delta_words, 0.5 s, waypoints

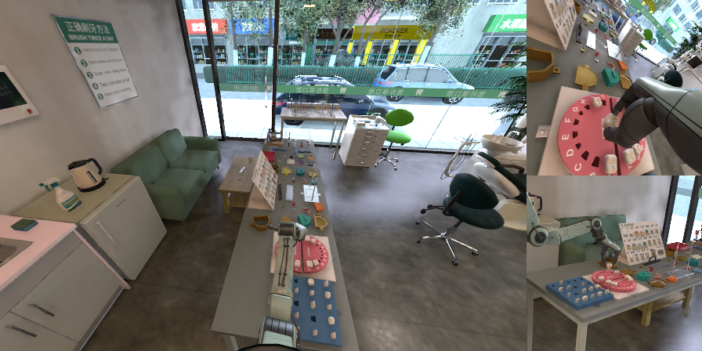R 161 848 571, 0 100 -2, 60 1 80, 15, tips 20 32 148, 20 79 150, 8 54 76, -14 52 67. Base. Head 5 36. Camera 939, 0 59 81, 100 0 0

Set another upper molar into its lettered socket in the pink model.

R right 35 down 8 away 76 tipaway 1 ccw 31 close 15t501516496i502485496m500499501r500500500 B500500500
